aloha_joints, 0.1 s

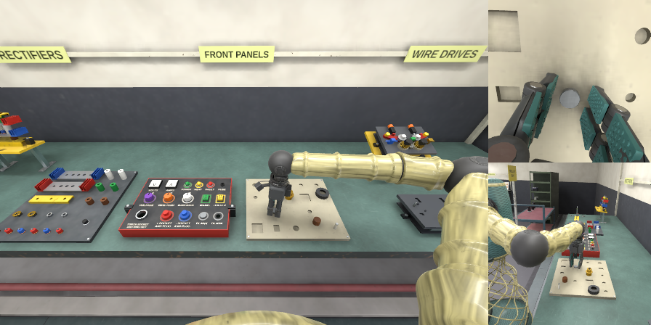R joints 88 60 83 125 -96 -83 2, 585 -243 839, 0 0 -100, 89 -46 0, 41. Torso joints 598. Base. Head -12 38. Camera 123 -19 1461, 77 -16 -61, -21 -98 0
[1.528, 1.056, 1.442, 2.176, -1.676, -1.454, 0.033, 0.36, 0.598, 0.000, 0.000, 0.000, -0.209, 0.668]

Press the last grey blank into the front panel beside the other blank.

[1.526, 1.055, 1.438, 2.175, -1.682, -1.448, 0.034, 0.36, 0.598, 0.000, 0.000, 0.000, -0.208, 0.668]
